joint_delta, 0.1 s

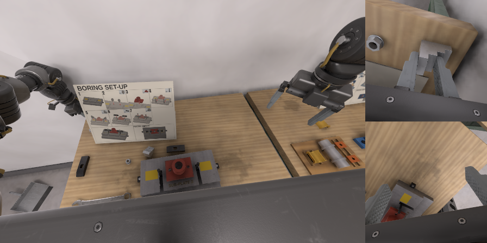R joints 155 56 -138 142 -72 28 -154, 335 -373 313, 0 0 -100, -64 -77 0, 110. L joints 84 34 -117 38 -63 30 15, 627 461 39, 1 -17 -98, 100 7 0, 24. Torso joints 837. Base. Camera 121 -8 640, 55 -6 -83, -12 -99 0

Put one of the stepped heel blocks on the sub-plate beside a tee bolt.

R503501501504500501503500 L526546521584482459494477 B500500500
